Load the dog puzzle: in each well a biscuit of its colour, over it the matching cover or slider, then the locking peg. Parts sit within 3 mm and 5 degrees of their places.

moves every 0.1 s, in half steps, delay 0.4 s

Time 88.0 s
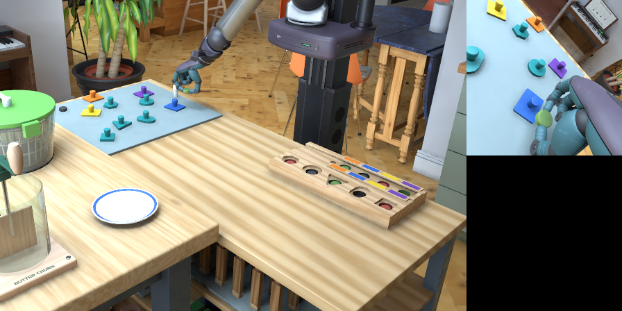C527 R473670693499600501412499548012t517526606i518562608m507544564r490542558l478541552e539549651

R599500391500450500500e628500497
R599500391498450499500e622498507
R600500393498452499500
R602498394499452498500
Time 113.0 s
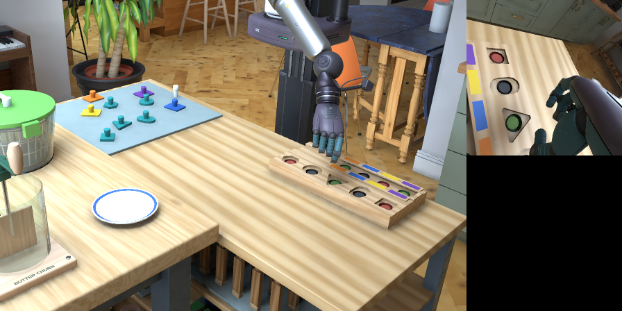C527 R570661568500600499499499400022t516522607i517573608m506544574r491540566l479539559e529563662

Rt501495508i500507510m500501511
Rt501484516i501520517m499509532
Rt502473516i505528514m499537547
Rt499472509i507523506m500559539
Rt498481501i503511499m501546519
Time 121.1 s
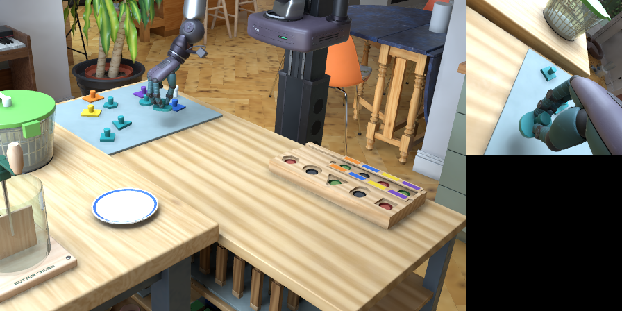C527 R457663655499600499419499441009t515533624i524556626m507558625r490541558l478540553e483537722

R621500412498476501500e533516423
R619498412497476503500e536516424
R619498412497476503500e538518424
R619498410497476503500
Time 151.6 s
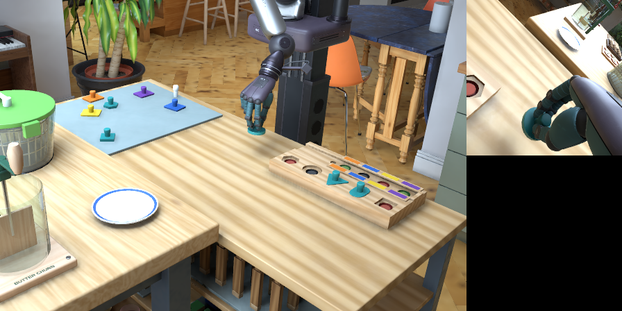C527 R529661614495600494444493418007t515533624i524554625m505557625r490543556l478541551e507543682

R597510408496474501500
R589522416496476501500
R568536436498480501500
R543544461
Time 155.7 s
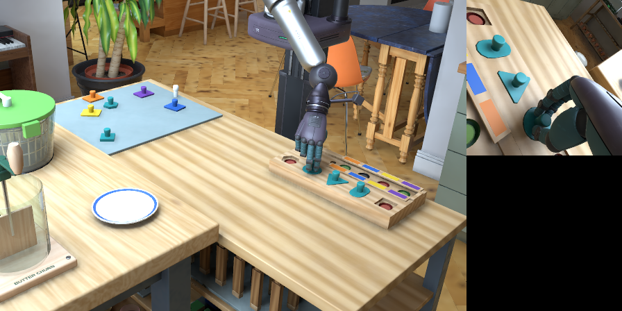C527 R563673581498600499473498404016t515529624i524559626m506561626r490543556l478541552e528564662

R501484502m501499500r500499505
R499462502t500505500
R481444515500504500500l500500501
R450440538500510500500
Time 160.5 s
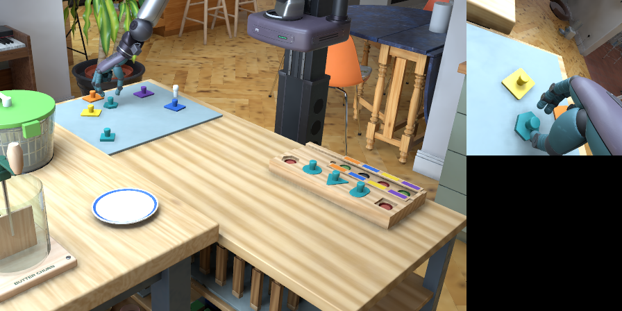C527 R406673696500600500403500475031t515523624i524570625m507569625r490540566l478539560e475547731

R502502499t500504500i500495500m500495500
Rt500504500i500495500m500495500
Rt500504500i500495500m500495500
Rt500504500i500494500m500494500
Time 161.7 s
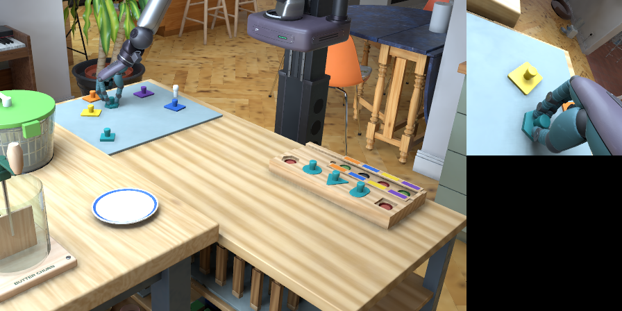C527 R407679696500600499403500475011t515529624i524554626m506556625r490540566l478539560e472553735

R561410459500490500500i499496498m499494497l500500498
R588428441500486500500r500500497l500500498
R608456425498484501500t500509498l500500498
R619478418499482502500r500501497l500501498e517472508
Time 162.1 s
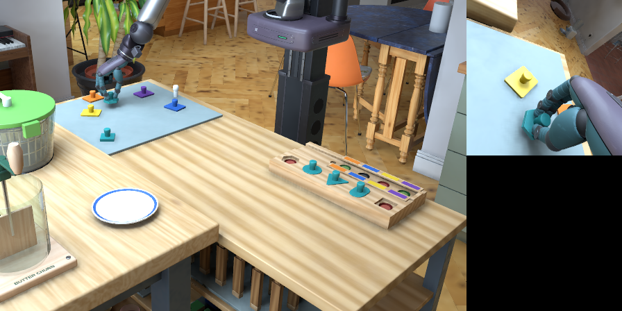C527 R407672696500600500403500475009t516532624i524555626m507557626r490540562l479540556e474549734

R624492415499480502500l500501498e510486499
R626498413499480502500t500510497i499496499m500494498r500501498l500501498e508492485
R625498411498480501500e506496478
R626498412498480501500m500493497r500501499l500501499e508498467
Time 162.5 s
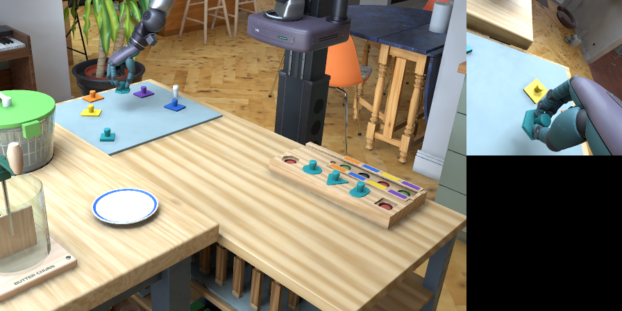C527 R421661686499600499405499468009t516532624i523555625m506556625r490540559l479540554e482537731

R626498412498480501500t499510497i499495498e508500459
R624500415499480502500r499501499e508504452
R624500415496480501500t499511497r499501499e510506445
R624500415496480501500e513508441
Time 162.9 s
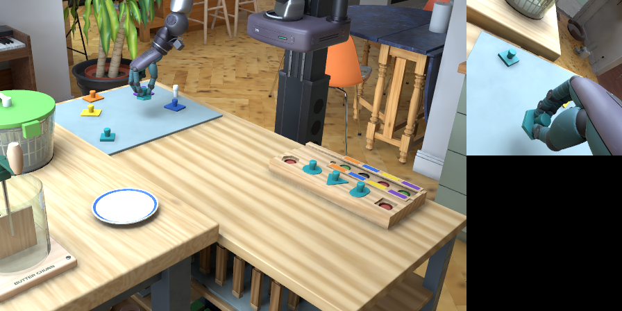C527 R441661672498600498409498458009t516532624i523555625m506556626r490541557l478541552e483535731

R626498412496478501500
R626498412498478501500
R626498414498480501500
R624498415498480501500
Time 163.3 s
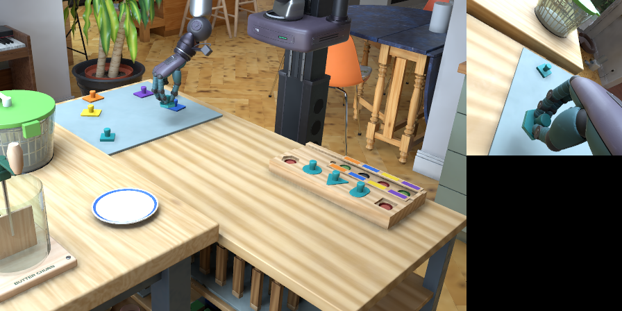C527 R461661657498600497415496448008t515532624i523554625m506556625r490542556l478542551e484535723

R624500415498480501500
R624498415496480501500
R622498415496480501500
R624498415496480501500
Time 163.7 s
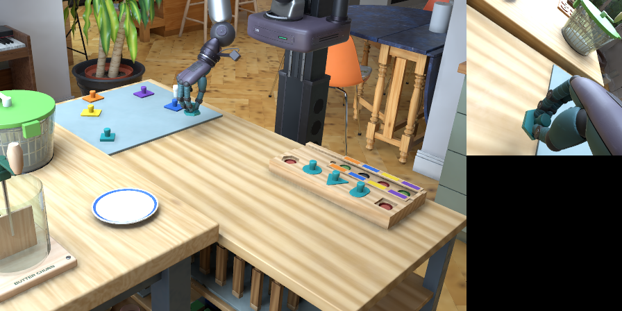C527 R481661643497600495422495438008t515532624i523554625m506556625r490542556l478542551e487537713

R622498415498480501500i500497499
R624498415498480501500
R622498415498480501500
R624498415496480501500
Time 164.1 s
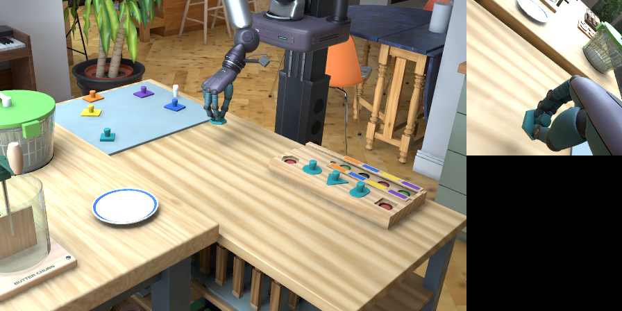C527 R501661628497600494429494430008t515532624i523554625m506556625r490542556l478542551e492540700

R622500415496480501500
R622500415496480501500
R618510421496480501500
R608520425496482501500
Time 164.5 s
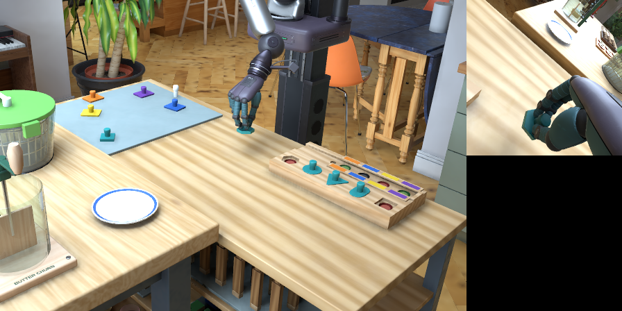C527 R521661614498600493438493422008t515532624i524554625m506556625r490542556l478542551e499544688

R586536444498486501500
R555544465
R527542485
R509526495
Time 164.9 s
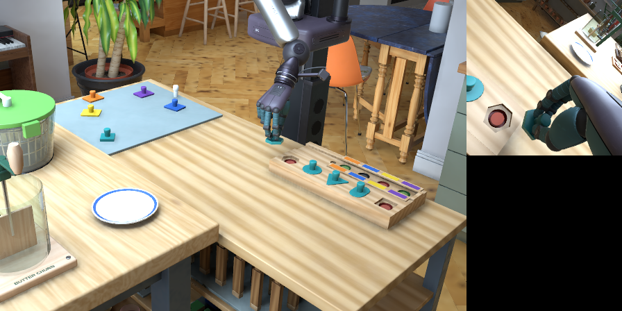C527 R541662600498600491447491416008t515532624i524554625m506556625r490542556l478542551e509550676

hold
hold
hold
hold
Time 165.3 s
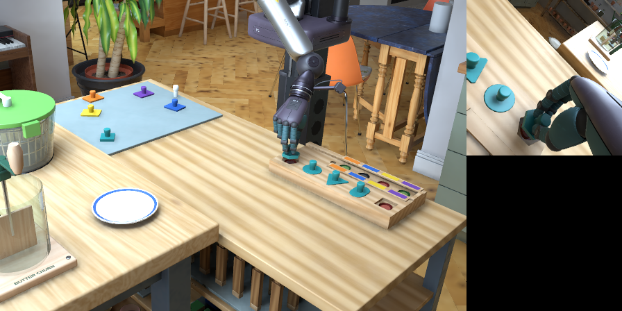C527 R550669593498600491451491413008t515532624i524554625m506556625r490542556l478542551e516558669

Rm499492496
R499498504
hold
R497496505
hold
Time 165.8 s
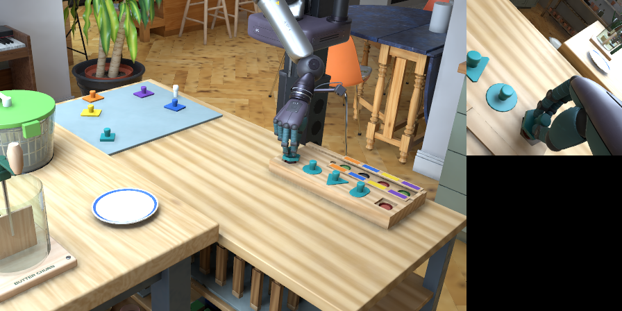C527 R550670593498599490451491413008t515532624i524554625m506556625r490542556l478542551e516559668

hold
hold
hold
R503500505501488504500
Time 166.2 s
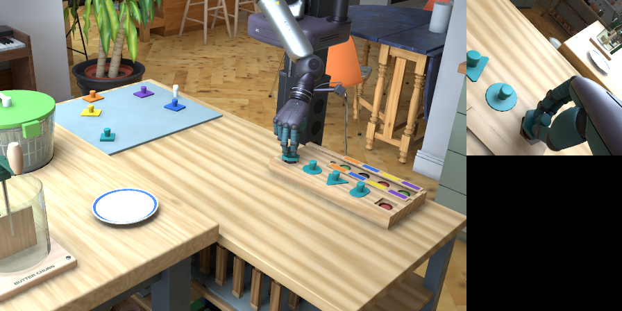C527 R550670593498599490451490413007t516532624i524553625m505556625r490542556l478542551e516559668

R504502507502480508500
R504504507502480508500
R502504506501488504500
R501504504
R501506504t499510497i499499500m500491496
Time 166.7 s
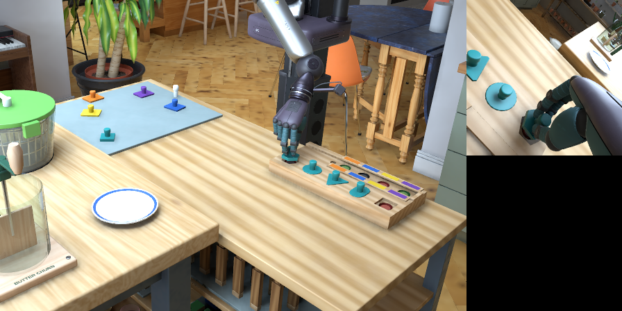C527 R550670594498600490453490412007t516532624i524553625m505556625r490542556l478542551e516559668

R501506504
R502504506
R502502508
R501502510
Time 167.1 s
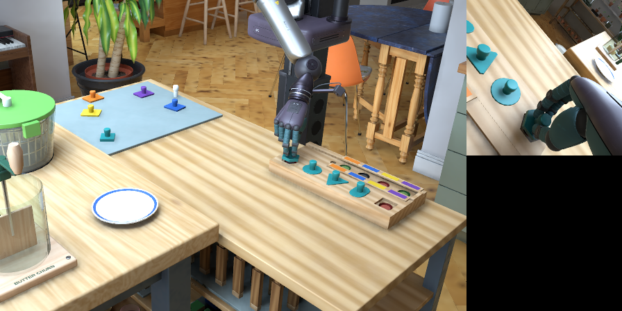C527 R550671594496600491460490409007t516532624i524553625m505556625r490542556l478542551e516558668

R500504508504500499500
R499506504508500498500
R499508498514500496500
R499510496517500495500
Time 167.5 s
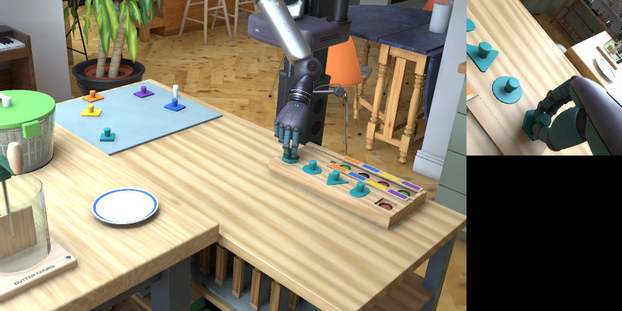C527 R550672595496600491460490409008t515532624i523555625m506556625r490542556l478542551e516559668

R499506496515500496500
R499502498
hold
hold
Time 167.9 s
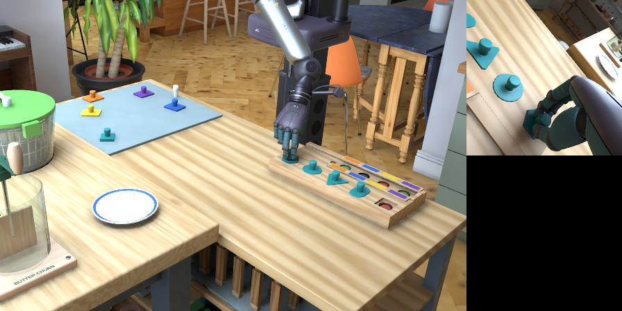C527 R550673595497600496460495409008t515533624i523555626m506556625r490542556l478542551e516559668

hold
Rt498508498i500498499m500494497
Rt499503499i500499500m500498499
Rt500499500i500501500m500501500
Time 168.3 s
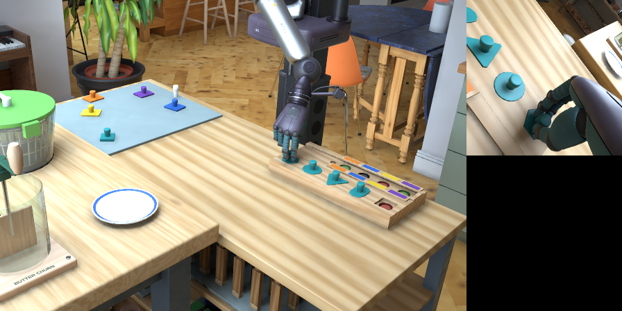C527 R550673594498600501460500408008t515532624i523555625m506556625r490542556l478542551e517560667

Rt500497500i500504500m500503500
Rt500495500i500506500m500505500
Rt500486500i500517500m500517500r500500503l501498503
Rt500485500i500520500m500515500r500499504l500499503
Ri500520499m500510500r500498507l501498505
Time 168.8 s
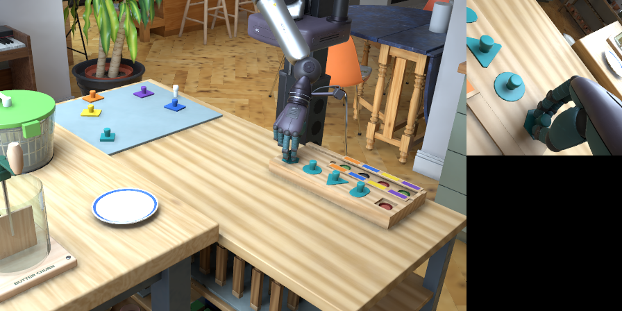C527 R550673594498600501460500408010t515531624i523555625m506557625r490542556l478542551e517560667

Rt499500500i500514499r500500504l500499503
Rt500504500i501500500m501500500r500500504l500500502
R501496502t500505500i500494501r500500502l500500502
R501484504r500500502
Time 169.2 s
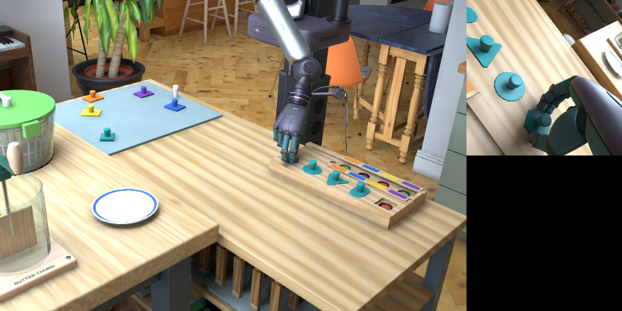C527 R550673594498600501460500408039t515518624i523572625m506572625r490542559l478541554e517560667

R501468504i500496500r500500502
R499452504t500501500i500498500l501500502
R499446502r500499501
R501448502r500499501
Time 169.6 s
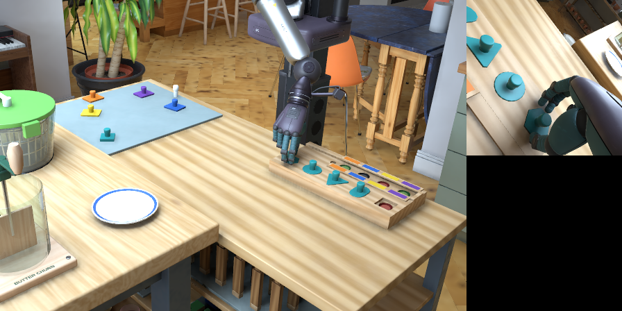C527 R550673594498600501460500408039t515520624i524575625m507573625r490541564l478540557e517560667

R501458502l500499501
R501472504
hold
hold
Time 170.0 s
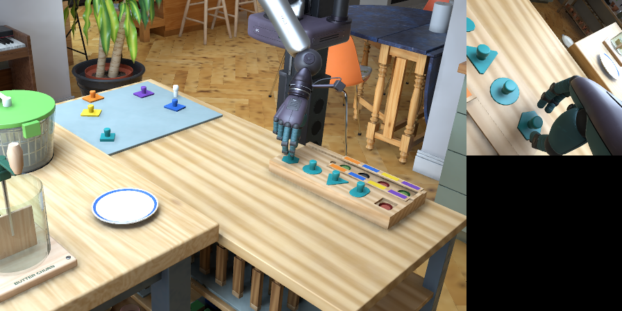C527 R550667594498600501460500408036t515521624i524572625m507573625r490541566l479540559e517555669

hold
R501498502
hold
B500504500
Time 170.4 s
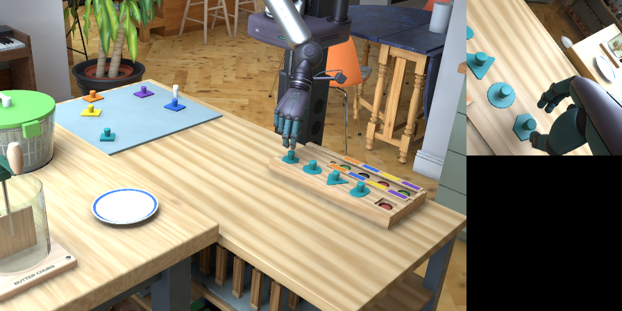C527 R550662594498600501460500408036t515521624i524572625m507573625r490540566l478539560e517551671

B500515500
B500530500
B501543500
B501549500
B501546500
B500537500
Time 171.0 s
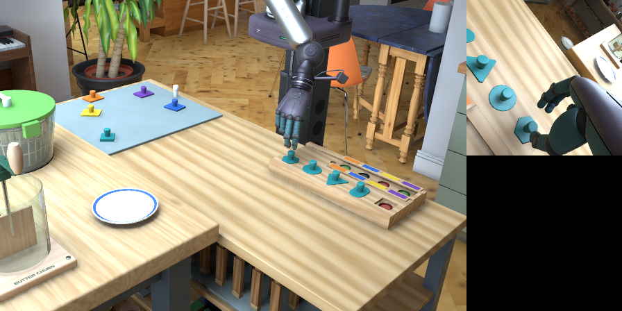C527 R552662592499600501460500408036t515521624i524572625m507573625r490540566l478539560e518551670

B500522500
hold
hold
hold
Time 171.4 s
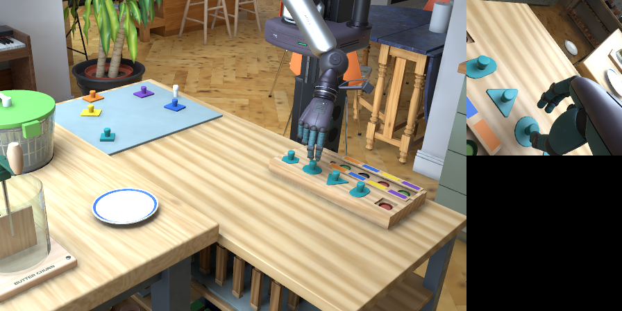C527 R566663577498600501460501408036t515521624i524572625m507573625r490540566l478539560e531551656

hold
hold
hold
hold
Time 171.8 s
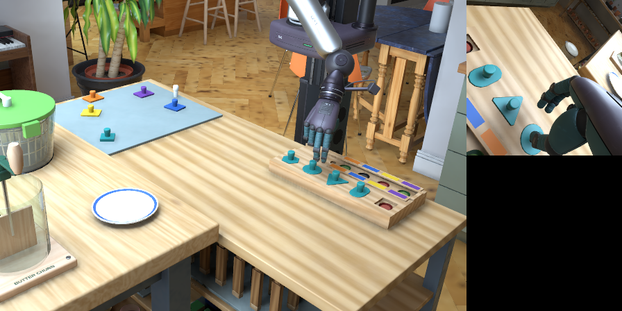C527 R567662576498600501460500408036t515521624i524572625m507573625r490540566l478539560e534551652

hold
R478498512500502500500m500499500
R454498521500506500500
R418498534500508500500
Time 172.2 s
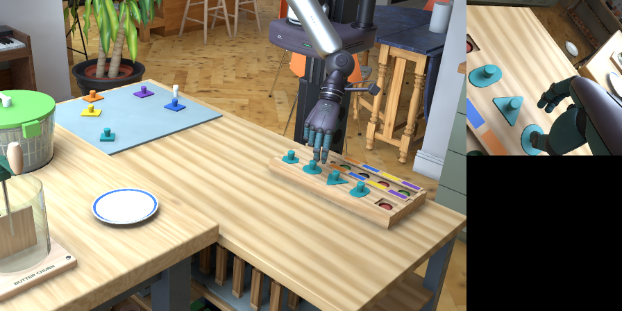C527 R568662575498600501460500408036t515521624i524572625m507573625r490540566l478539560e535551652

R392498544500512500500
R373498551500512500500
R366498555499514498500e435478559
R362498556500514500500e436482561
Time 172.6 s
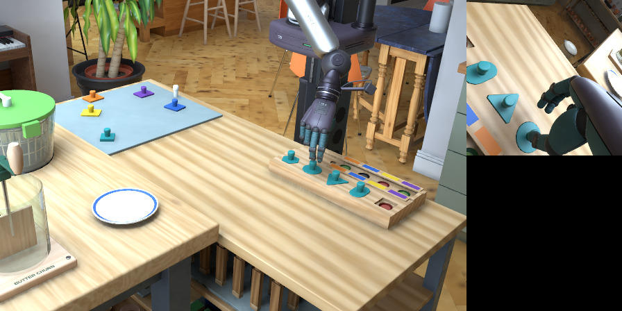C527 R564662577498600501458500409036t515521624i524572625m507572625r490540566l478539560e533551653

R360498556500516500500
R360498556500516500500
R360498556498516501500
R360498556498514501500
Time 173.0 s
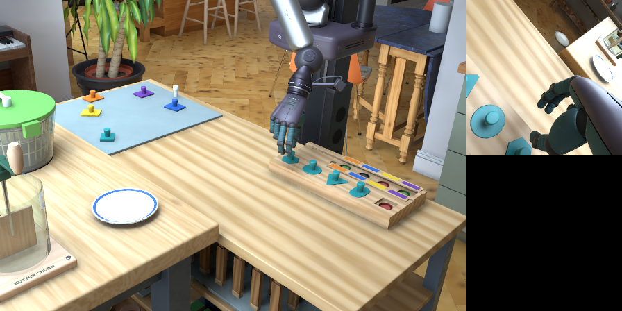C527 R544662585499600501452501412036t515521624i524572625m507572625r490540566l478539560e525547661

R360498556500514500500
R360500556500514500500
R360498556500514500500
R360498558500516500500
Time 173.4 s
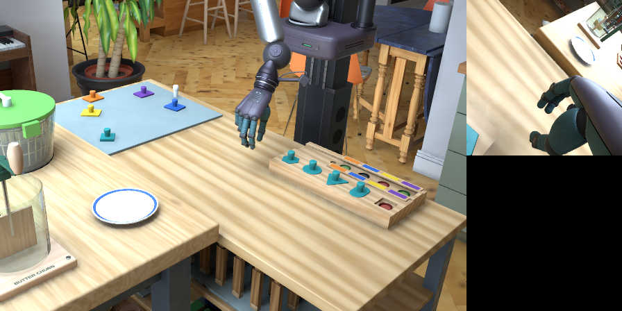C527 R521662593499600501445500417036t515521624i524572625m507572625r490540566l478539560e515544671

R358496557498516501500
R360498556498516501500
R360498556498514501500
R360500556500514500500
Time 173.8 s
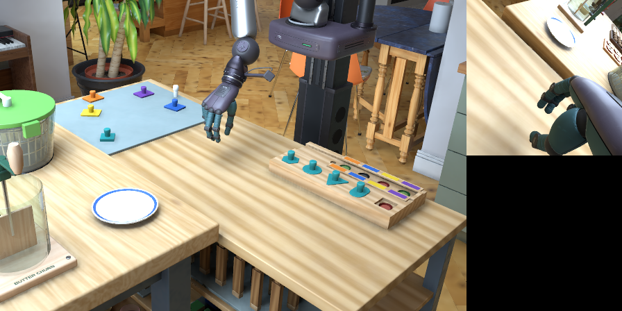C527 R498662602499600501438500421036t515521624i524572625m507572625r490540566l478539560e508543680

R360498556500514500500
R362498556500516500500
R360498556498516501500
R362498556498516501500e452544554
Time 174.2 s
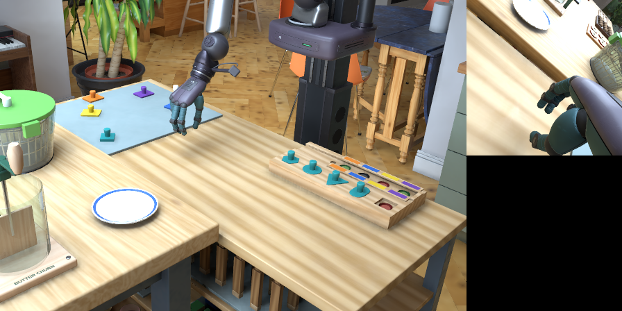C527 R475662611499600501432500427036t515521624i524572625m507572625r490540566l478539560e504543688

R359498554498514501500
R360498556500514500500
R362502556500514500500
R371516553500514500500
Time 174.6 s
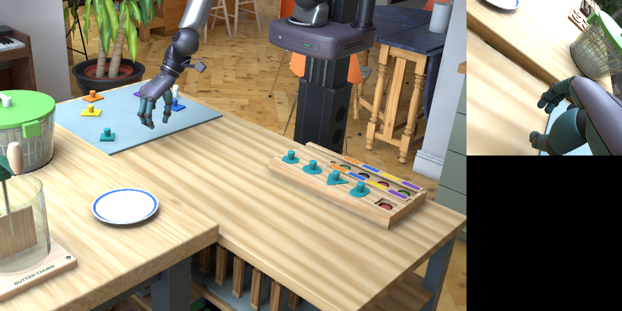C527 R452662619500600501426500433036t515521624i524572625m507572625r490540566l478539560e501544691

R386532547500512500500
R420546534
R452550521
R480538510499502502500
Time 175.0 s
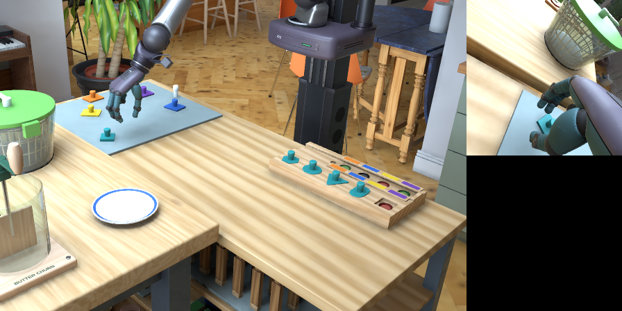C527 R429663628500600500420500440036t515521624i524572625m507572625r490540566l478539560e491555703

hold
hold
hold
hold
